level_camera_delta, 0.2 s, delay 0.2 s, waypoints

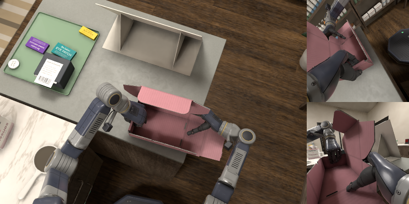R 139 1168 340, -86 51 2, -29 -53 79, 96, tips 19 -8 124, 23 101 125, 4 107 126, -13 107 122, -28 105 102. L -78 1167 332, -17 98 6, -95 -18 25, 4, tips 15 -40 123, 21 -58 124, 5 -59 123, -13 -60 120, -27 -59 108. Base. Camera 2096, 0 94 34, 100 0 0

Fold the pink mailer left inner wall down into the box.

R499508502503500500499t479495496i500499500m500500500r500499500l501499501 L498500502497500492503t500502500i500497500m500498501r500497500l500497500 B500500500
